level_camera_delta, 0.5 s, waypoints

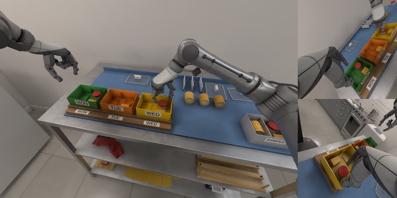R 63 397 436, 9 100 2, -97 9 -24, 33, tips 13 15 134, 16 80 135, 7 48 68, -11 46 60. L -325 274 446, 0 100 0, -58 0 -82, 28, tips 14 -20 134, 16 -82 135, 7 -47 80, -11 -44 71. Base. Head 0 42. Camera 488, 0 67 74, 100 0 0

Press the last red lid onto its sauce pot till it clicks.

R579465502500513502479t503515500i500488500m500499512r500497511 L500500500500500500499t500500500i500501500m500500499r500500500 B500500500
